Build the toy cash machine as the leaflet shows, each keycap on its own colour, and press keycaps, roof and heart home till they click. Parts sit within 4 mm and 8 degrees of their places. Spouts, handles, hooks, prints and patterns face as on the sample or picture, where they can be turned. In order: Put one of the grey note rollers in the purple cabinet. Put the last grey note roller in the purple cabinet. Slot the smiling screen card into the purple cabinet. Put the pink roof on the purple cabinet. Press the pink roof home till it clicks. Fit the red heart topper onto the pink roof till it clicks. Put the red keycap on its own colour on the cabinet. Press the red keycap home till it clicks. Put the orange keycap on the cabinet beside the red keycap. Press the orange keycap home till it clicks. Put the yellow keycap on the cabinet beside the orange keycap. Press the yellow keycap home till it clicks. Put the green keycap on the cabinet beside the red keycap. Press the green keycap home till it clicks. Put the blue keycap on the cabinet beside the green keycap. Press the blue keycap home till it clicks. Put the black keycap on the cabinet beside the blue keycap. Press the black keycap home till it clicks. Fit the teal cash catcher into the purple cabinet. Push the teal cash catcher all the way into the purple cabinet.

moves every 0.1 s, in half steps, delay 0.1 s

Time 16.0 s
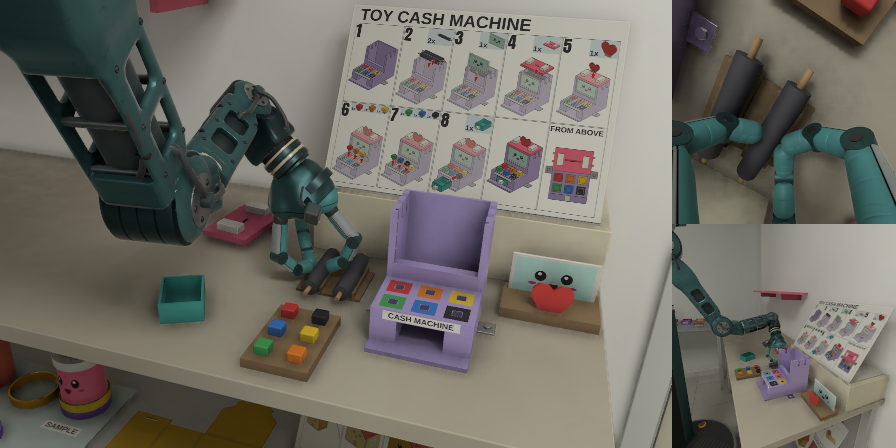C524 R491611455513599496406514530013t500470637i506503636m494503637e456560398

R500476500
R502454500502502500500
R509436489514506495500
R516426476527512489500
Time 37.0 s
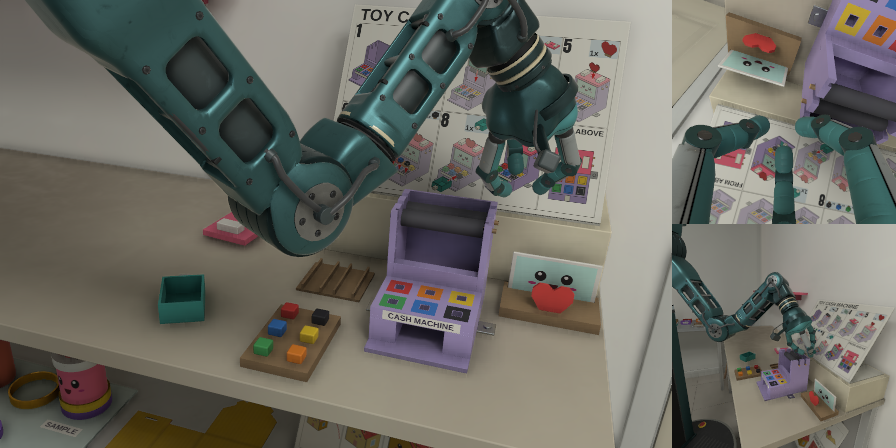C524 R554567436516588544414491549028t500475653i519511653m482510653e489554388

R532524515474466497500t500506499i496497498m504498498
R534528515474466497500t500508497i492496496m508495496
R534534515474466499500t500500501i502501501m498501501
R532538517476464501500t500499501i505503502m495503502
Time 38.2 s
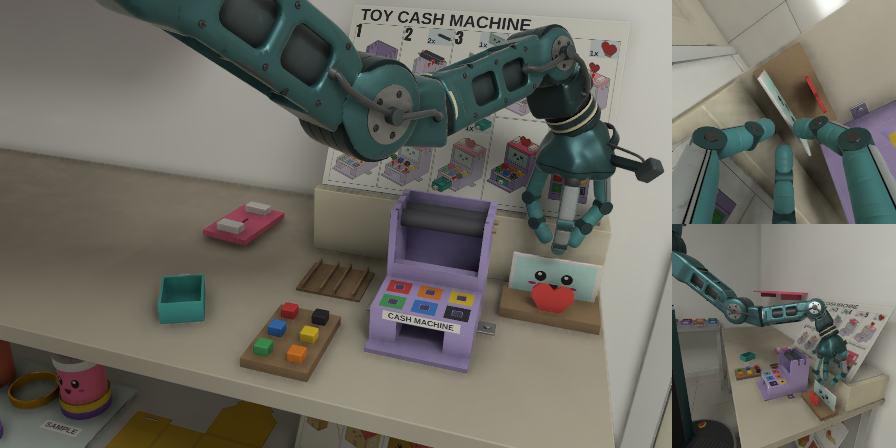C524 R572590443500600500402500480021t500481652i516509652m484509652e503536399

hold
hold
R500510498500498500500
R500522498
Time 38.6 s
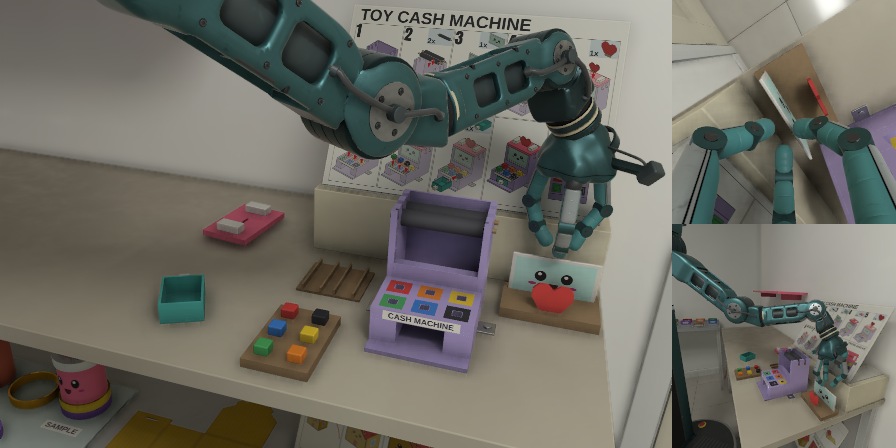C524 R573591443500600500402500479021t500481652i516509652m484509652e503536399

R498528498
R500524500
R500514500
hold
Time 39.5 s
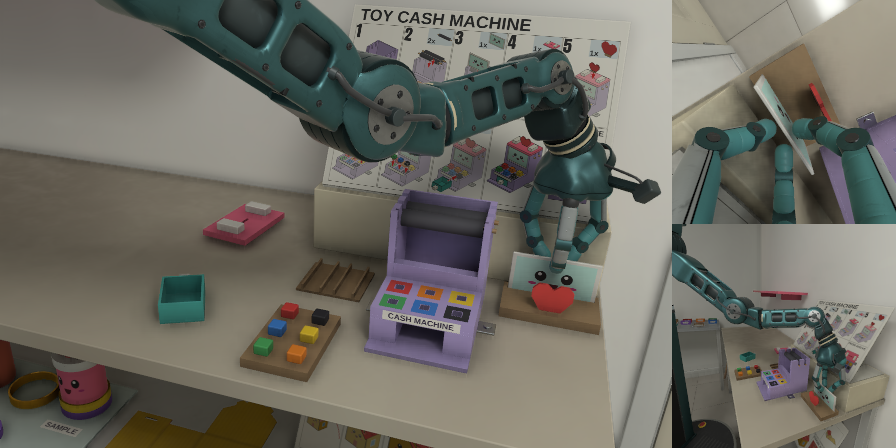C524 R573596443500600500403500478018t500483652i515509652m485509652e503536399

Rt500505500i496498500m504498500
Rt500505500i496498500m504498500
Rt500505500i496497500m504498500
Rt500500499i500500499m504498500
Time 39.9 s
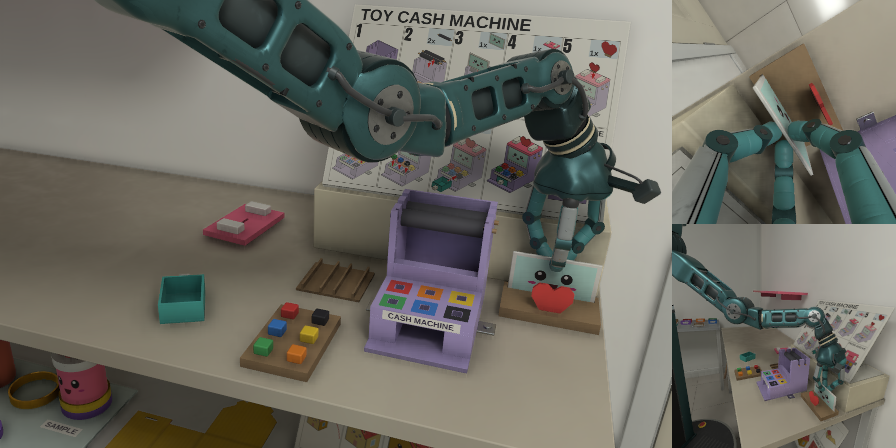C524 R573596443500600500403500478008t500489653i511506653m489506652e503536399

Rt500499500m505497500
Ri500500499m505497499
Rt500504499i495497498m504498498
Rt500510495i487492493m511494492
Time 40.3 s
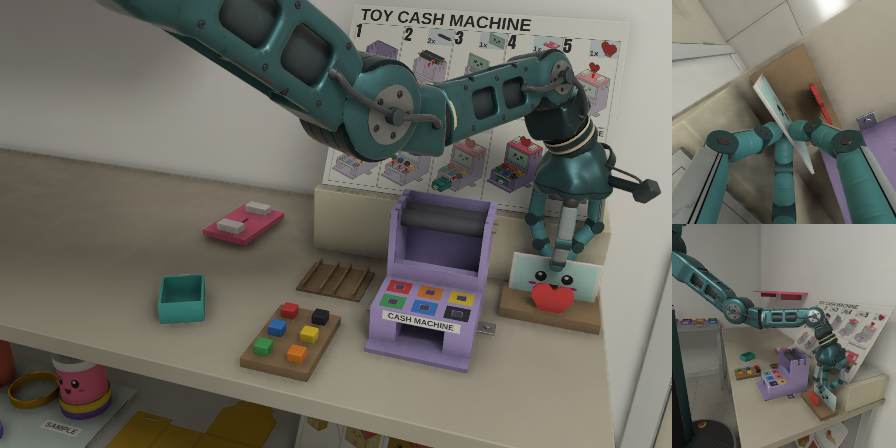C524 R573596443500600500403500478006t500489653i512507653m492504653e503536399

Rt500515492i480489488m517490487
Rt500515491i479488486m519489485
Rm518489487
hold
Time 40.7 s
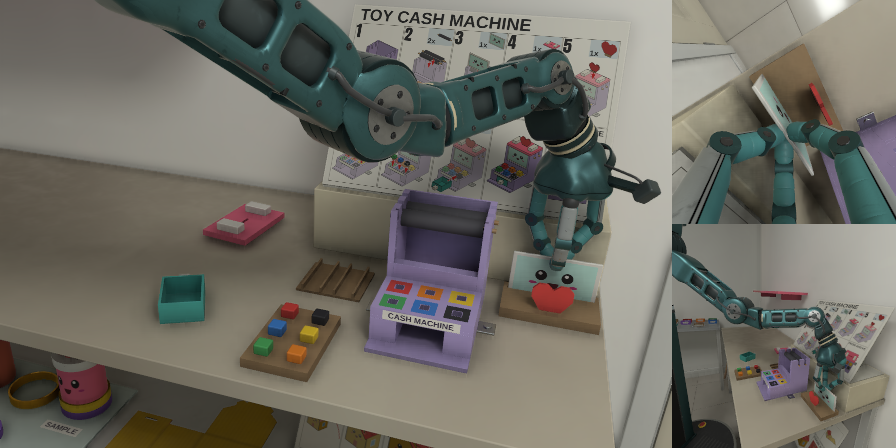C524 R573596443500600500403500478000t500493651i510506652m494503651e503536399

hold
R500480500t500517489i476486482m522487482
R500458498t500518489i475485481m523487481
R499434492
R498420484500498502500
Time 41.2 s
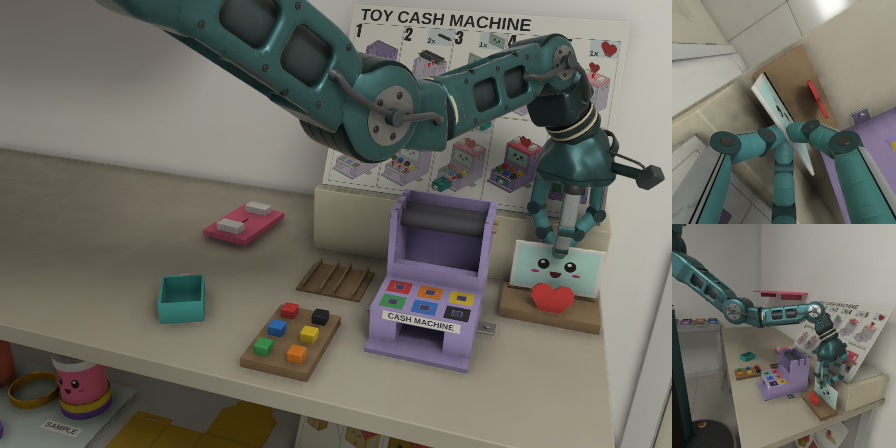C524 R573590443500600500403500478000t500493651i510506652m494503651e503536398

R496406476498498504500
R491402473499500506500
R483400474
R469406475498500504500
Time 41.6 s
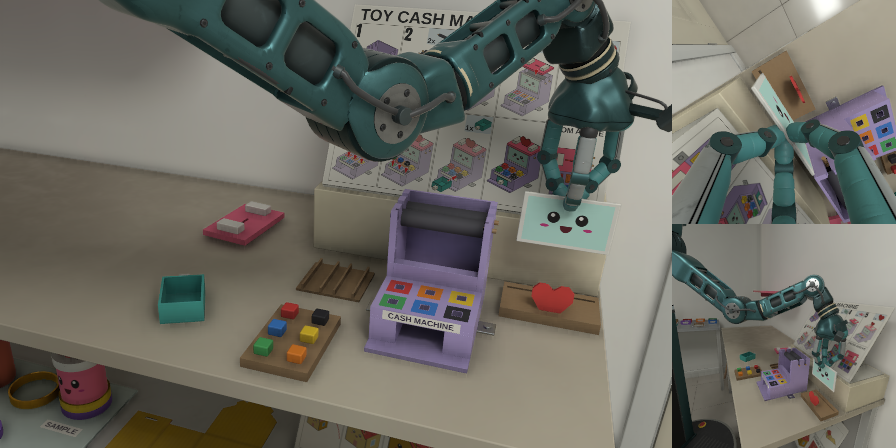C524 R572573438498600500403498477000t500493651i510506652m494503651e505536397

R443426478499500506500
R420448484499502506500
R404472490496502504500
R397490495
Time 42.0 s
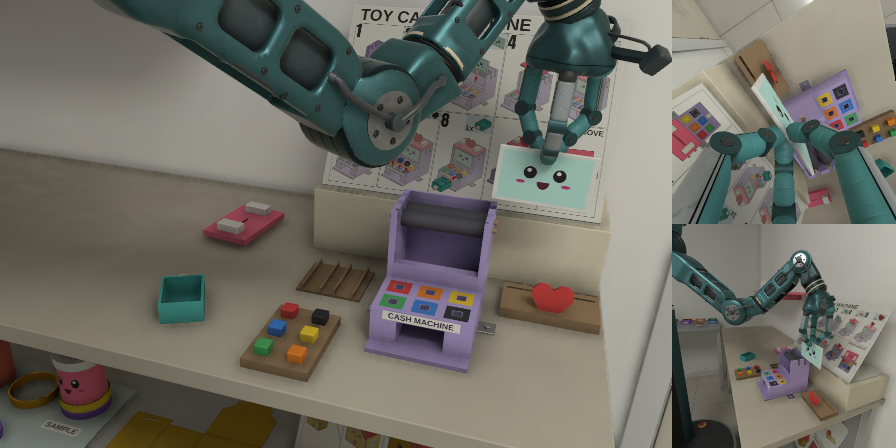C524 R558556433496600500403496478000t500493651i510506652m494503651e503537398

R397506499
R401514500498500504500
R422518502
R446518504
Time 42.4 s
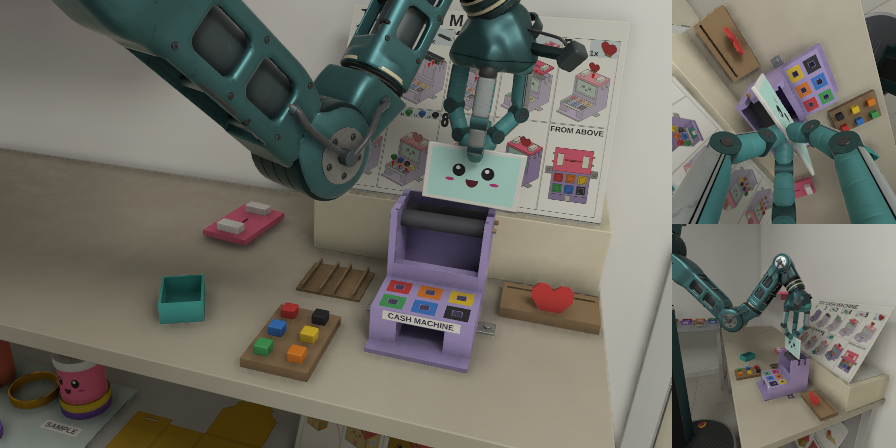C524 R537557433495600499403494478000t500493651i510506652m494503651e492546398

R472512505
hold
hold
hold
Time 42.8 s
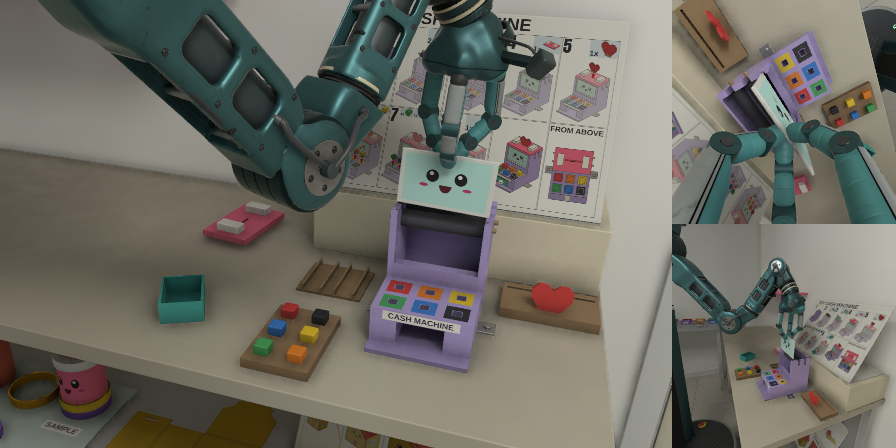C524 R532559433494600498403494478000t500493651i510506652m494503651e488549398

R500504500500502500500
R498508500500504500500
R498510500
R500510502
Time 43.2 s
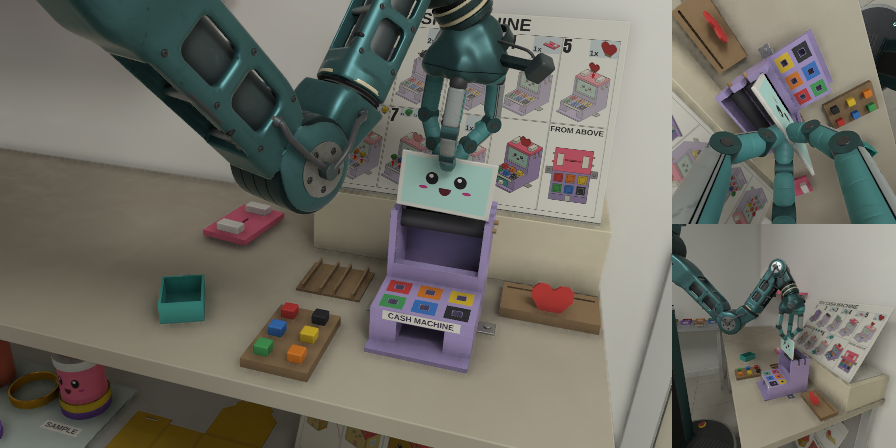C524 R532560433494600498402493480000t500493651i510506652m494503651e488549398

R502510502
R502510500500500498500
R500510500500500496500
R496508500498500496500
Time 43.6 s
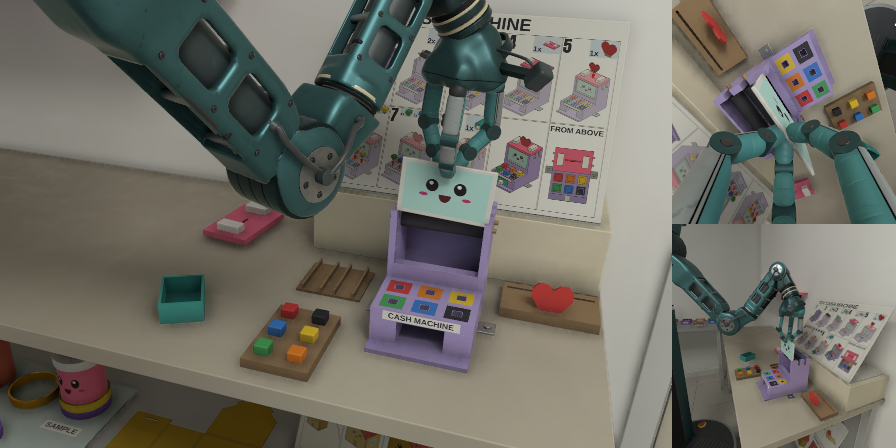C524 R532562434494600498402494480000t500493651i510506652m494503651e487550397

R496506500
R500504500500500498500
hold
hold
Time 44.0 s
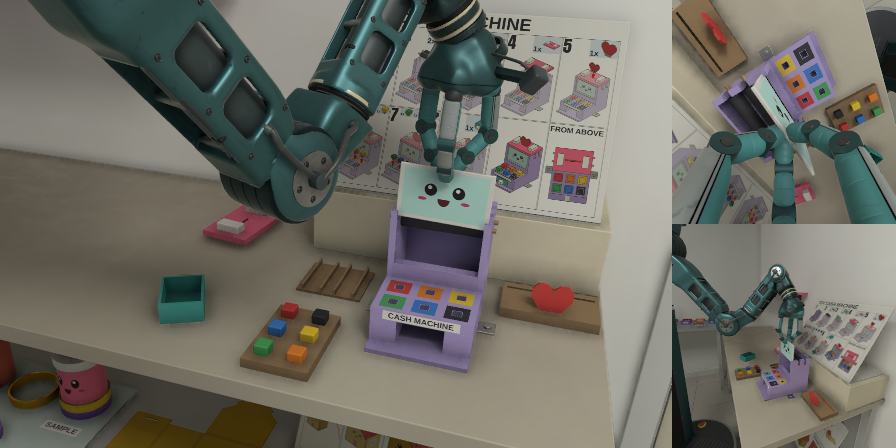C524 R532563434496600498402496480000t500493651i510506652m494503651e485551397

R498508500500500498500
R496522500498500496500
R496536500498500496500
R498544500
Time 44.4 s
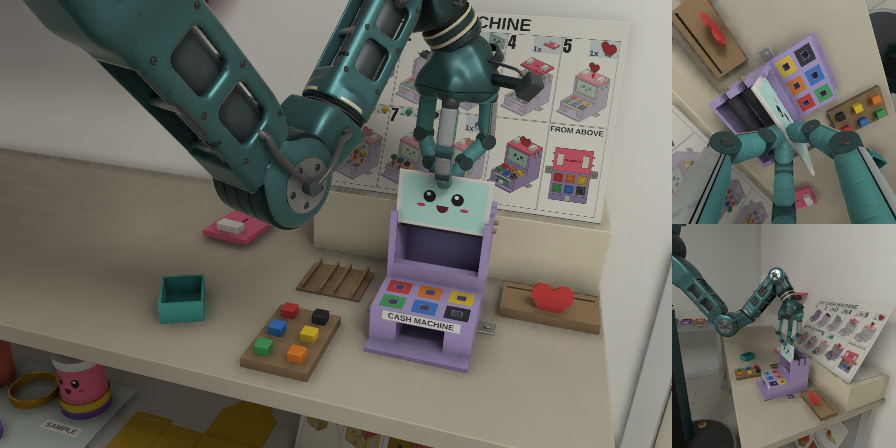C524 R532565434498600497402497480000t500493651i510506652m494503651e484553396

R500548500
R500548500
R500540500
R500528500
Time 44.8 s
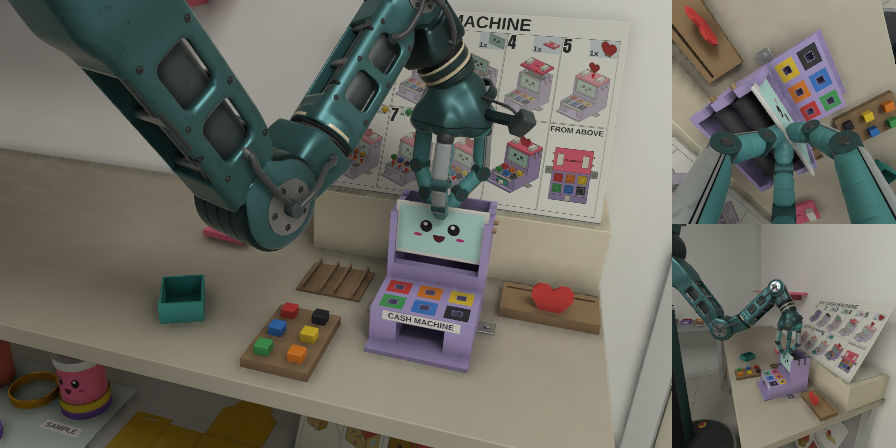C524 R531576434498600496402498480000t500493651i510506652m494503651e480556392

R500514500
hold
hold
Rt500515490i477487483m521488483
Rt500506496i487492492m510494493
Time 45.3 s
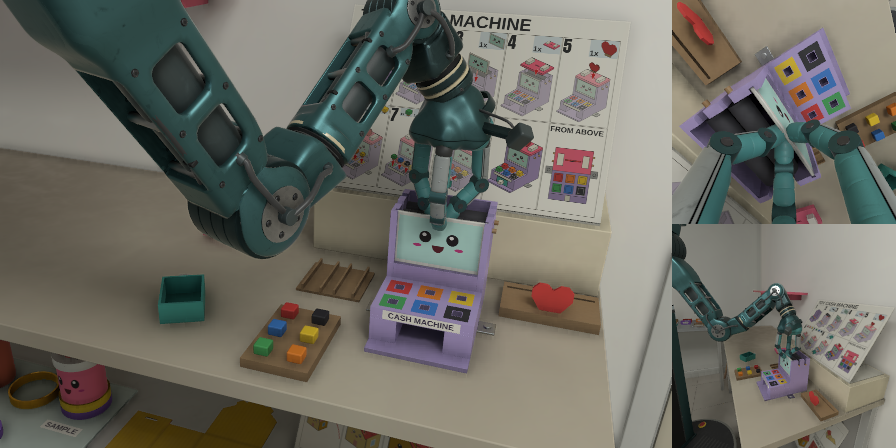C524 R531579434499600496402498480000t500493651i510506652m494503651e479558391

Rt500495500i499499499m497502499
Rt500492502i503502501m493504502
Rt500492502i504502501m492505502
Rt500493502m492504502
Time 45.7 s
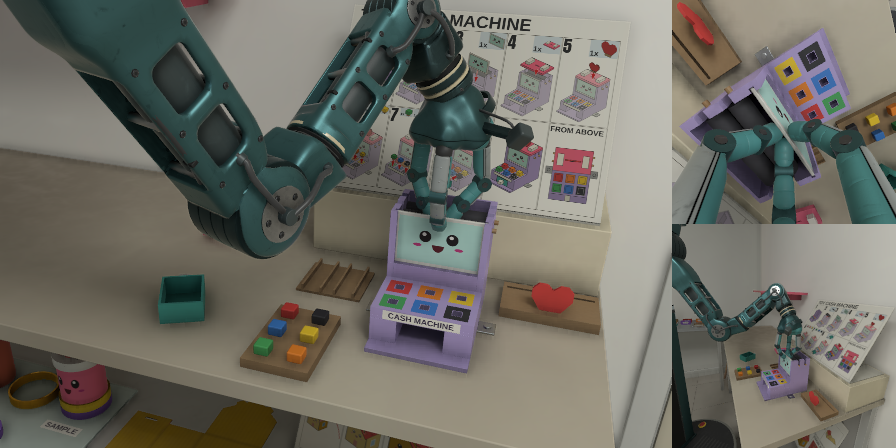C524 R531579434499600496402498480006t500489651i511506652m492505651e479558391

R500490500t500496501m496502501
R500474502i500500499m497502501
R485462512502494500500t500494500i504502500m495503500
R457458529504484500500t500490500i509505500m492505500
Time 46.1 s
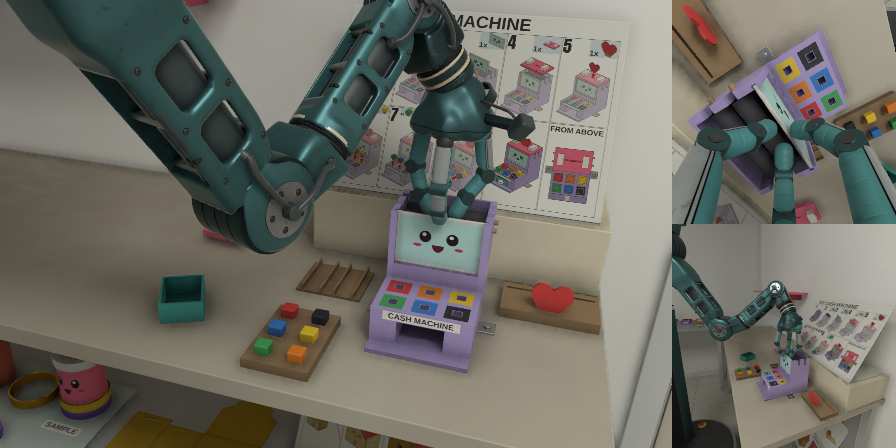C524 R531575434499600497402498480017t500483653i514508652m485509653e480557392

R431458547506476499500t500486499i513508500m488507499
R415462557506472497500t500484500i516509500m485508500
R412466562504470498500t500483500i516509500m484509500
R410468564504470500500t500483500i517510500m484509500
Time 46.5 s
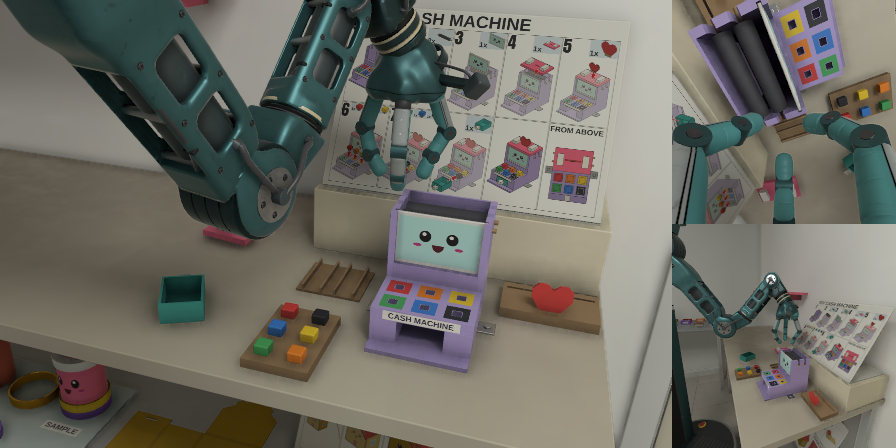C524 R516567444501600501407501462049t500466652i528516653m472516652e476556397

R412472565506470499500t500482500i517510500m484509500
R410480564508470497500t500483500i516509500m484509500
R408492562508468495500t500488500
R404506558510466495500
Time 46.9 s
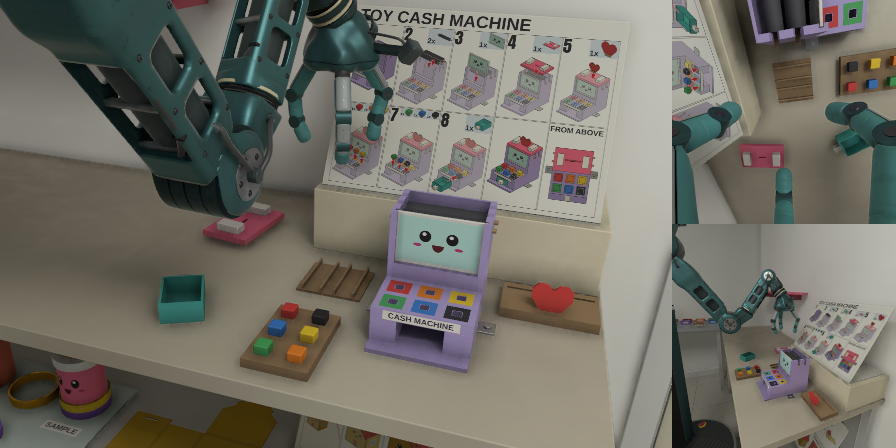C524 R497562458502600505418505443093t500444653i547527653m453527653e468554404

R403524552512466495500
R406540544511468493500
R410554540513468491500
R413564535513468491500
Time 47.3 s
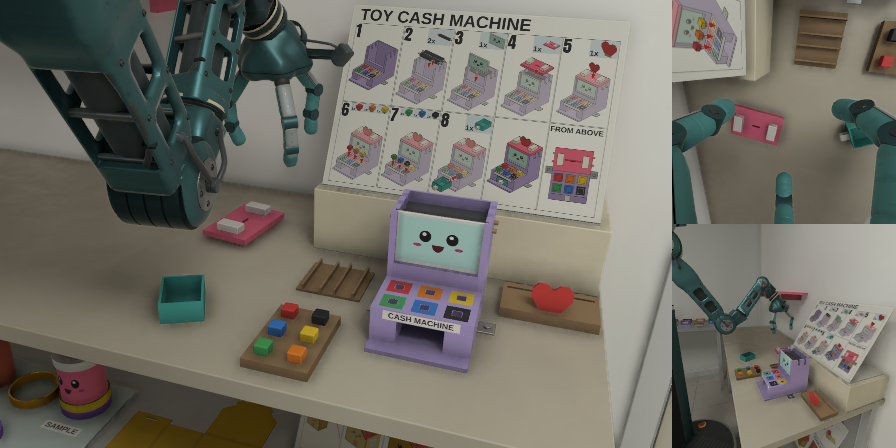C524 R477568469506599513435514425101t500441653i551529653m449529653e457557402

R421572536511470491500
R432580541507472491500
R451584553500476496500
R473582567492484501500
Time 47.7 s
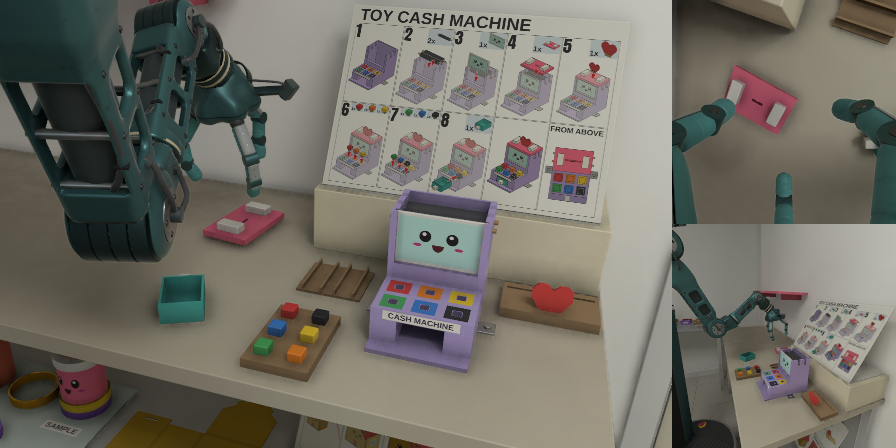C524 R461583478509598520454522414101t500441653i551529653m449529653e449563393

R496574577486490505500
R520562578481496508500
R534550573479502510500
R536536559481504508500
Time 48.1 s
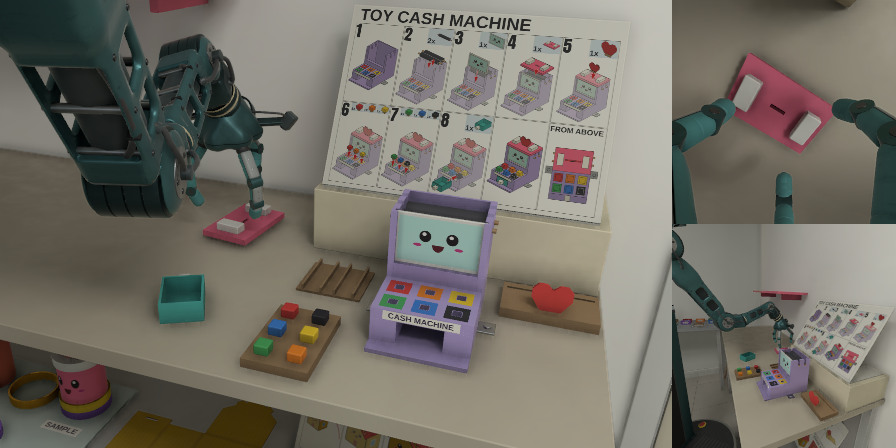C524 R461599493504600508459509409101t500441653i551529653m449529653e449556405

R528522541487504507500
R518508520
R509500505498502500500
hold
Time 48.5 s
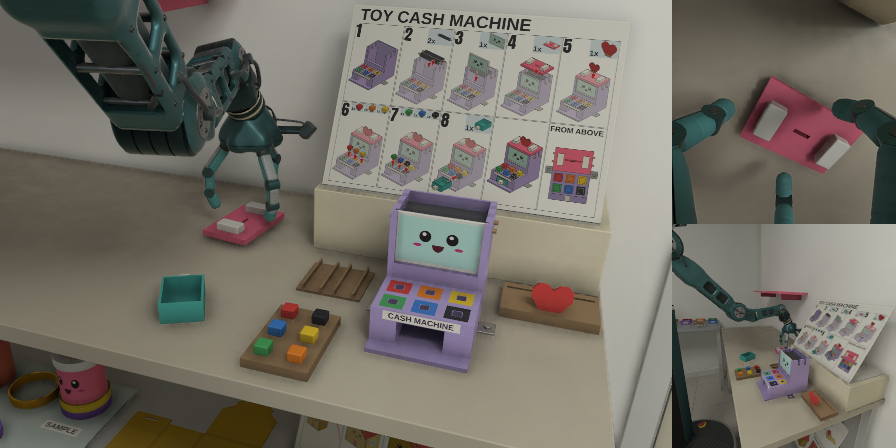C524 R465603500500600500457500410101t500441653i551529653m449529653e453544418

hold
R500514502
R502528502
R502534502
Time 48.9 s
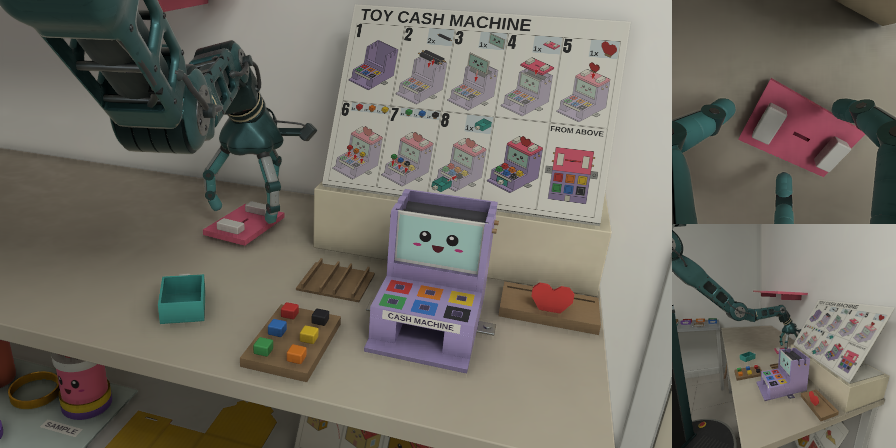C524 R465605500500600499457500410101t500441653i551529653m449529653e453544419

R502532500
R500520500
R500508500502500500500
hold
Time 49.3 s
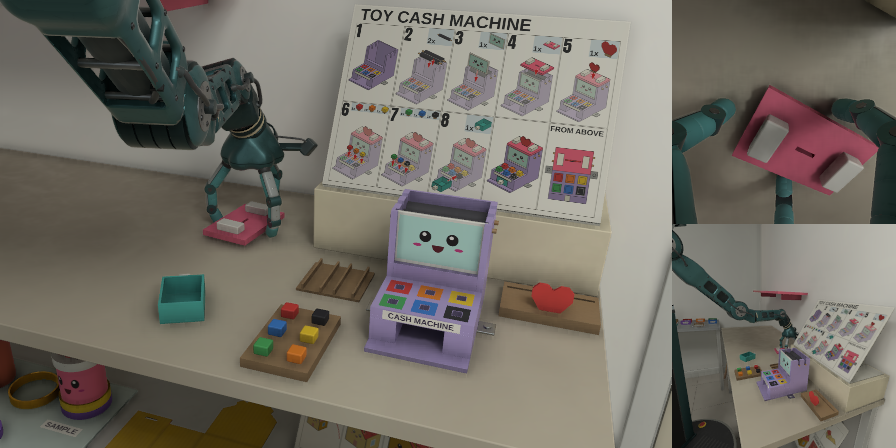C524 R465610500500600499457500410101t500441653i551529653m449529653e453543420

Rt500504500i498499500m502499500
Rt500509500i493496500m507496500
Rt500512500i490494500m510494500
Rt500502500i497498500m503498500
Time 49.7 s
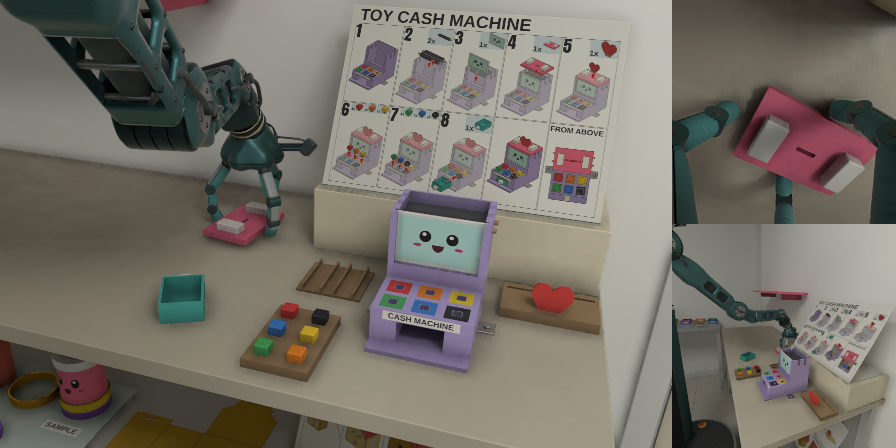C524 R465610500500600500457500410092t500447653i547527653m452528653e453543419

Rt500505499i490494499m510494499
Rt500510498i483490497m518490497
Rt500515498i478487496m522487496
hold
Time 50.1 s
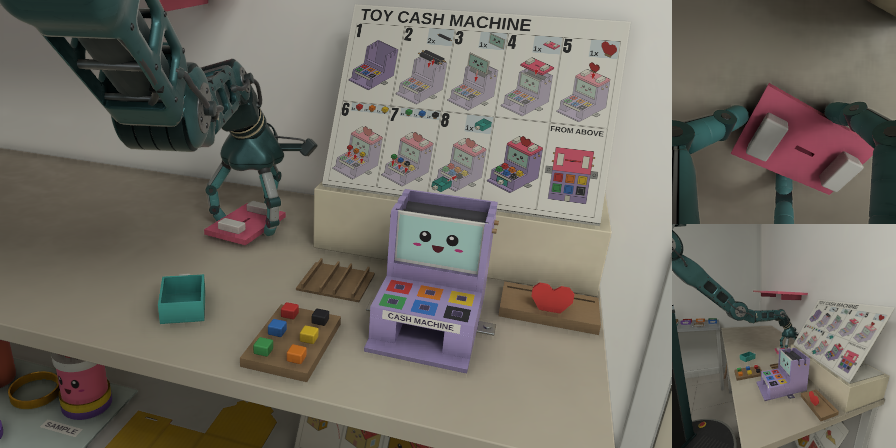C524 R465610500500600500457500410084t500453652i545526652m455526652e453543419

Rt500504499i484491497m517490497
Rt500501500i487493498m514492498
Rt500499500i489494499m511494499
Rt500499500i491495499m510495499
hold
R500498500t500503500i488493499m512493499
R500488500t500505499i486492498m514492498
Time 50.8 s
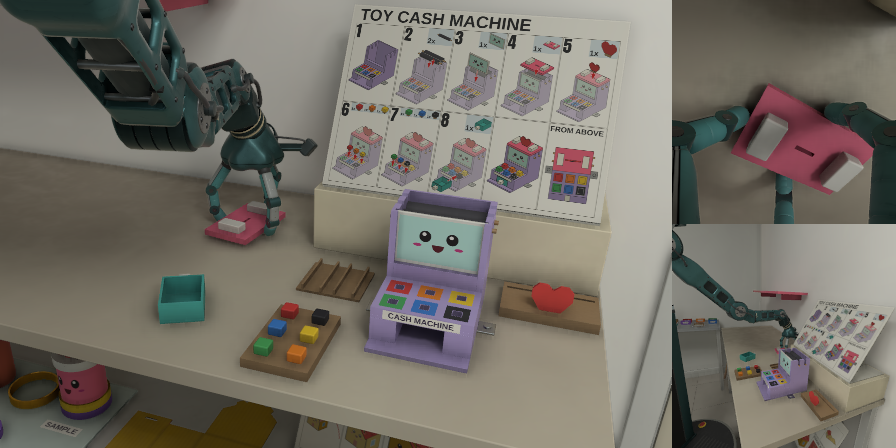C524 R465610500500600500457500410082t500455652i544526652m455526652e453543419

R498474496i485491498m515491498
R490458483508498497500
R481446468513498493500t500502500i487493498m513493498
R475438452519500490500t500501500i488493498
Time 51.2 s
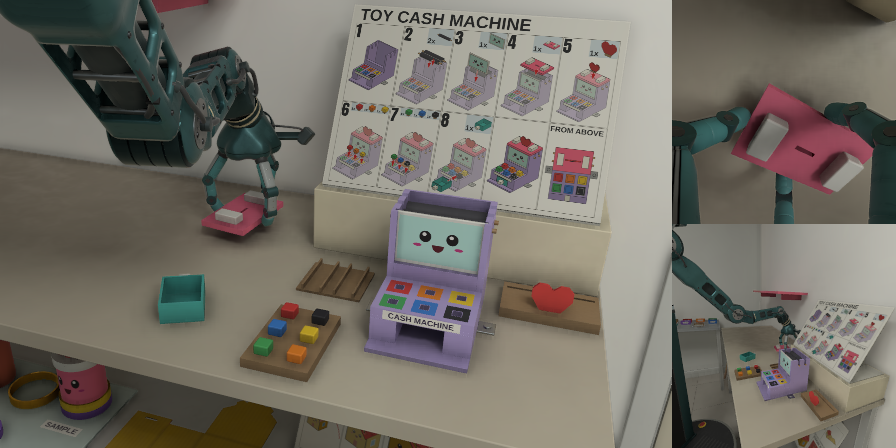C524 R465605499501600502457502410081t500456651i544526652m455526652e452547416

R472428441523500488500m512494499
R481420434521504488500t500501500i489494499
R497416432519512490500i488494499
R522416437514520497500
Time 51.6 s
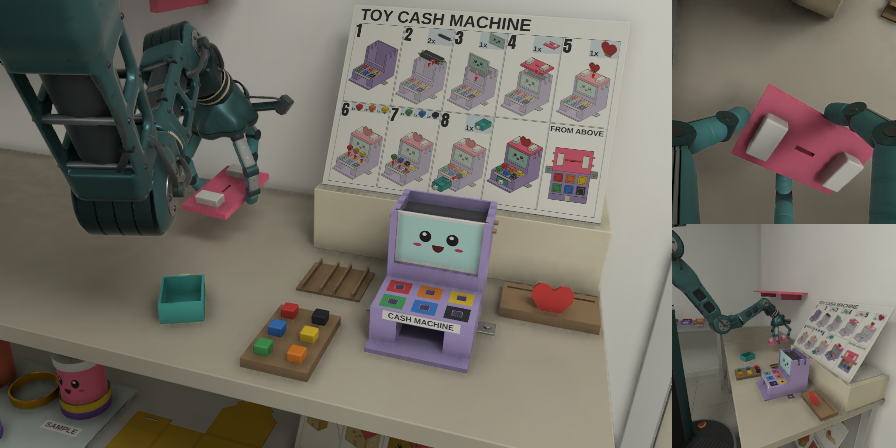C524 R460588486511598519457522413082t500455652i544526652m455526652e448559400

R547422445506526501500t500502500i487493499m513493499
R568430457499532506500i487493498m513493498
R583438465493536511500i487493498
R593446470489540513500i487493498m513493498
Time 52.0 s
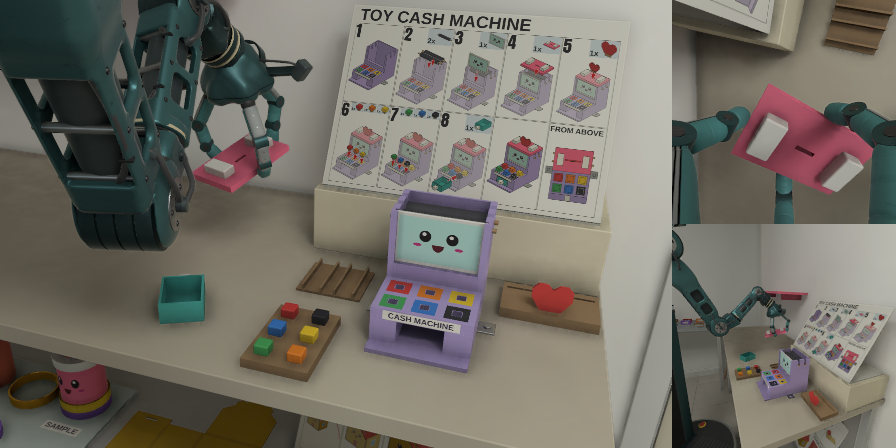C524 R468574476513597522443526422082t500455652i544526653m455526652e450561396

R600454471487542513500i488494499m512494499
R602464471485542512500t500501500i488494499m512494499
R601470467487544511500i489494499m511494499
R601478461489546509500i489494499
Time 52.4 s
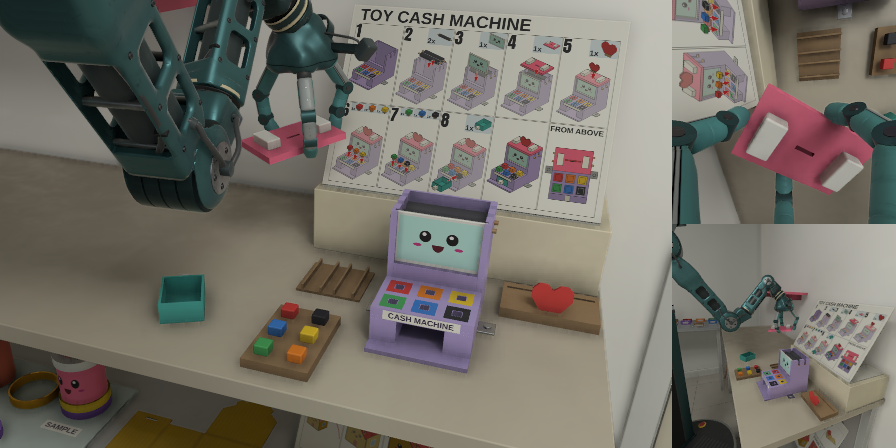C524 R491564469508599509418511444082t500455652i544526653m455526652e460554406

R600488453491548507500i488494499m512494499
R595500448495548507500i488494499m512494499
R590514442497548506500i488494498
R588524438498548504500i488494498
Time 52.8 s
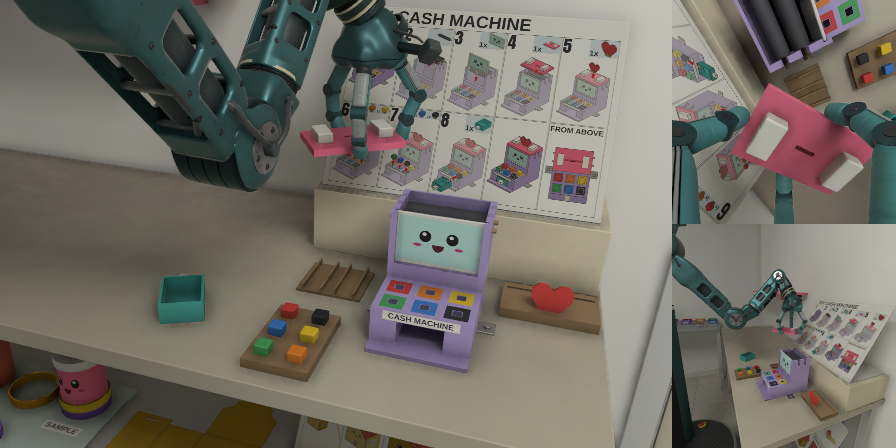C524 R512562458503600502403503476082t500455652i544526653m455526652e471549409

R584530437498548502500i488494498
R582534439498546502500i488495499m512494499
R580534441498546502500i488495499m512494499
R569530453498540500500i488495499m512494499
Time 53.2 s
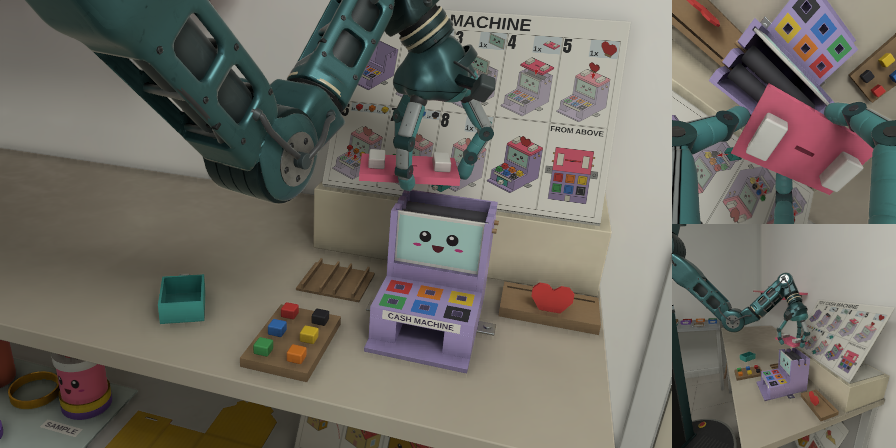C524 R530569445500600501401500511082t500455652i544526652m455526653e480549404

R553524466498530498500i488495499m512494499
R532514479498518498500i488495499m512494499
R513506491500508500500i488494498m513494498
Rt500502499i486494498m514493498
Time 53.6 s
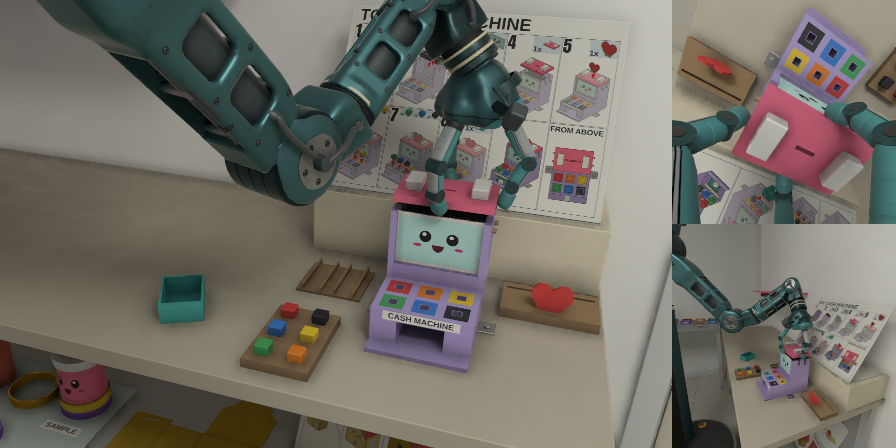C524 R539573439500600499404500529082t500455652i545526653m455526653e486549401

Ri486493498m515493498
Rt500503499i485493498m515493498
Ri484493498m516492498
Rt500503500i483492498m517492498
R498504500i483492498m517492498
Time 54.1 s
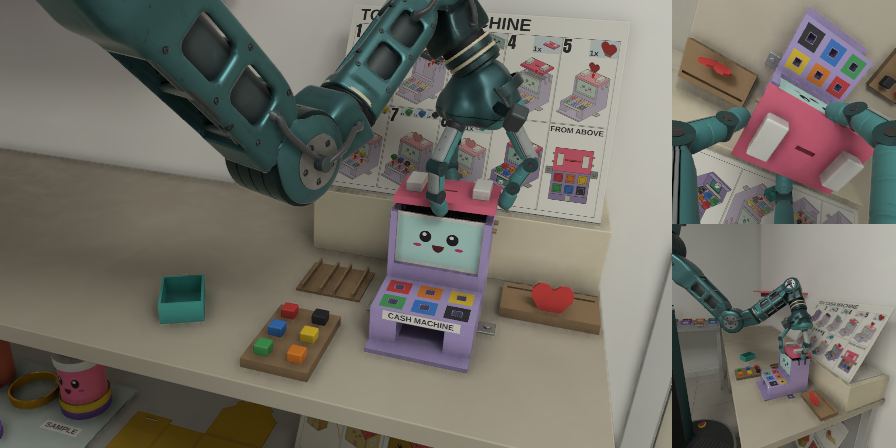C524 R540573439500600500405500530082t500456651i545526653m455526653e486549400

R496510500i483492498m517492498
R498514500i483493498m516493498
R498514500i484493498m516493498
R500510500t500502500i484494498m516493498
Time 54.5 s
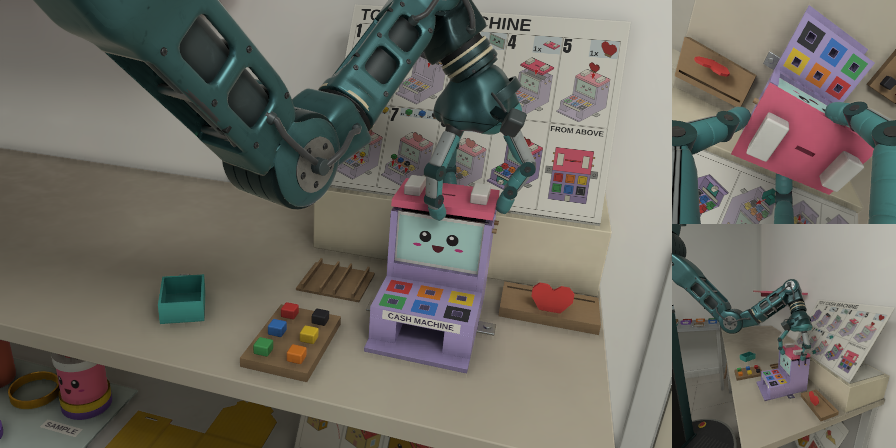C524 R539575439500600500405500530082t500456652i545526653m455526653e485549400

Ri485494498m515494498
Ri485494498m515494498
Ri485494498m515494498
Rt500501500i488496499m511496499
Ri496499500m504498500
Rt500499500i501500500m499500500
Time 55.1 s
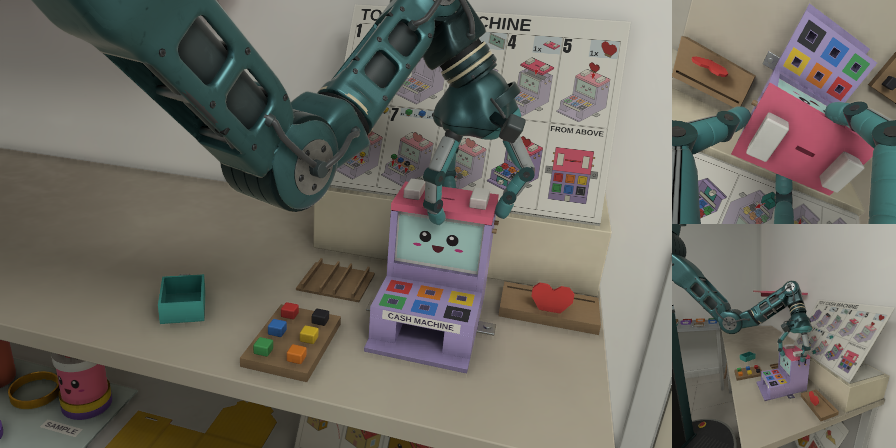C524 R539576439500600500405500530084t500456652i546527653m453527653e485550400

Rt500498500i501501500
Rt500497500i501501500m499501500
Rt500497500i502501500m498501500
Rt500493500i505503500m495503500
Rt500490500i506504500m493504500
Ri504502500m496502500
Rt500495500i500500499m499500500
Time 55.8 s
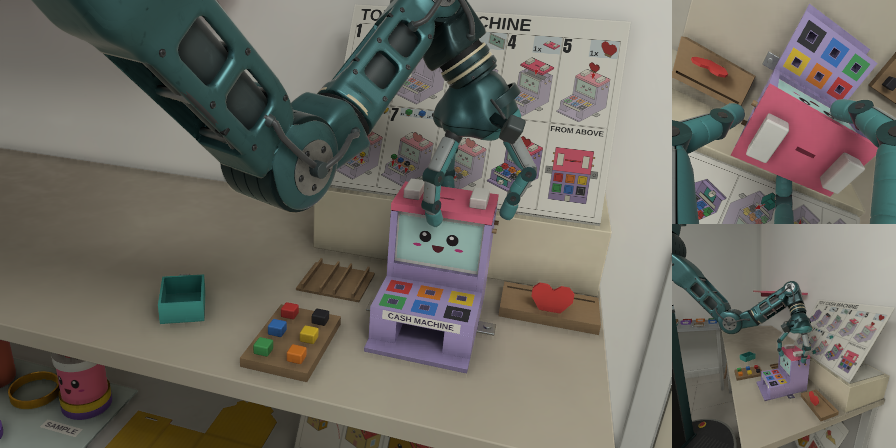C524 R539576439500600500405500530094t500450652i550529653m450529653e485550400

R500498500i498499500m503498500
R500488500i498499500
R500478500
R500470500
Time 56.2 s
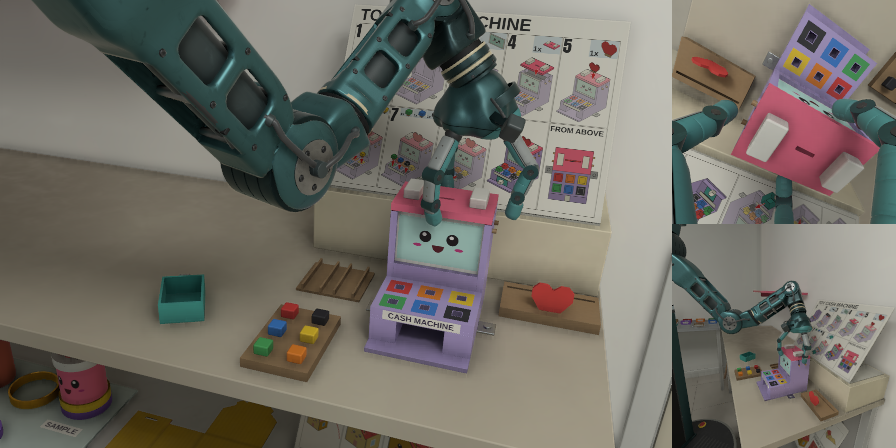C524 R539575439500600500405500530100t500443652i551529652m449529653e485549400

R500470500t500501500i498499500m502499500
R498478502t500507500i493496500m507496500
R496488502t500510500i490494500m510494500
R496494500t500511500i490494500m510494500
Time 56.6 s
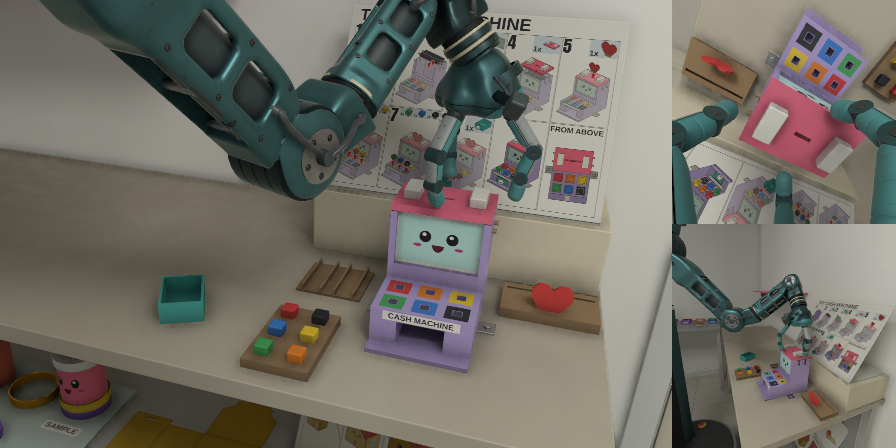C524 R539570439500600500405500530095t500445652i548528652m452528653e487547402

R496498500t500511500i490494500m510494500
R494500501t500511500i490494500m510494500
R494500501t500511500i490494500m510494500
R494498503t500511500i490494500m511494500
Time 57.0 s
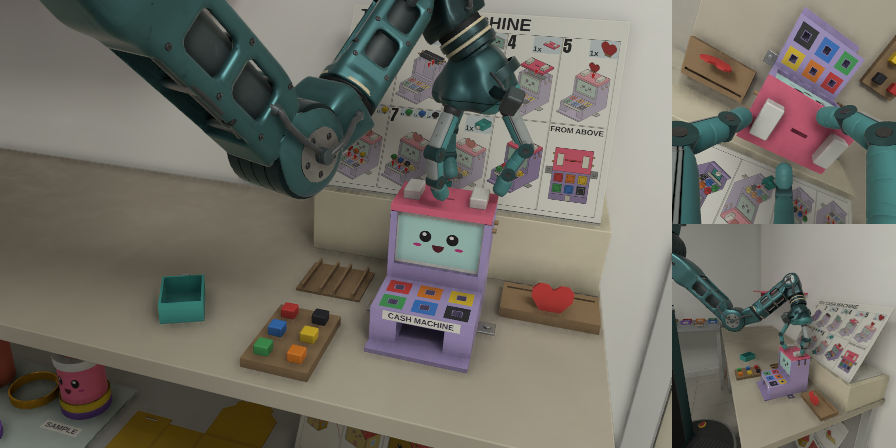C524 R538569439500600500405500530066t500459652i536521653m464521653e486547402

R494500503t500511500i489494500m511494500
R494500503t500511500i490494500m511494500
R494500501t500511500i489494500m511494500
R494498503t500511500i490494500m510494500
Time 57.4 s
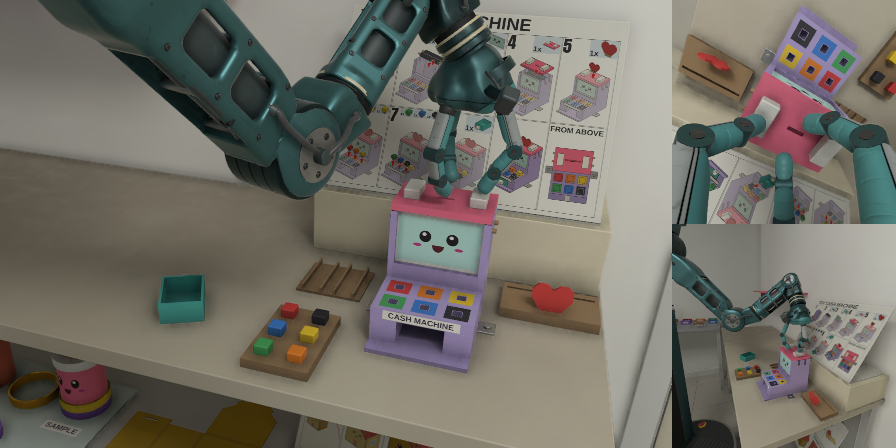C524 R537569439500600500405500530042t500471652i525515653m475515653e486548402

R494498503t500504499i494496498m506496498
R494498503t500501500i498499499m502499499
R494500501t500501500i498499499m503499499
R494500501t500508497i491495496m509495496
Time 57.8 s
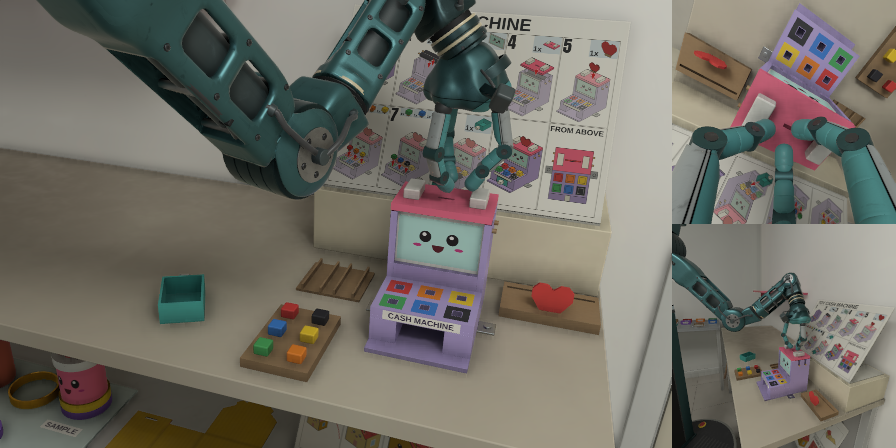C524 R536569440500600500405500530019t500481652i515509652m485508652e485548403

R494498503t500501501i500500501m500500501
R494498503t500502499i498499499m502499499
R496500502t500506498i493496497m507496497
R496502500t500499501i502501502m498501502
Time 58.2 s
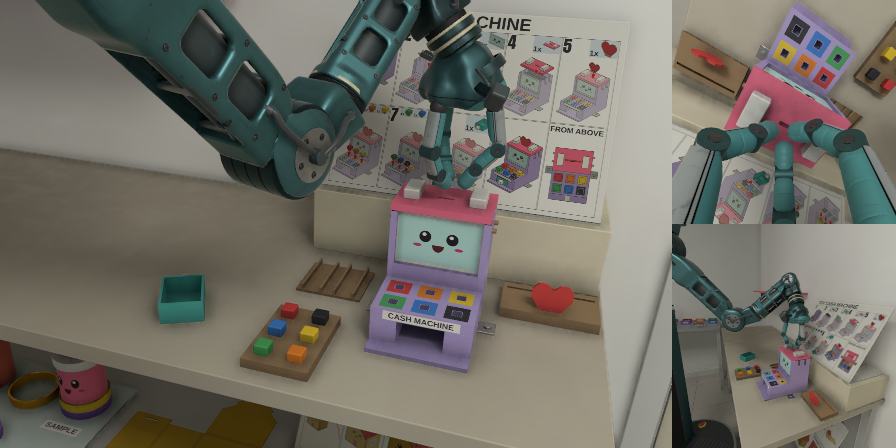C524 R534568440500600500405500530012t500484652i512507651m488507651e484548403

R496506500m496502502
R496514500i506503503
R498522500
R500524500
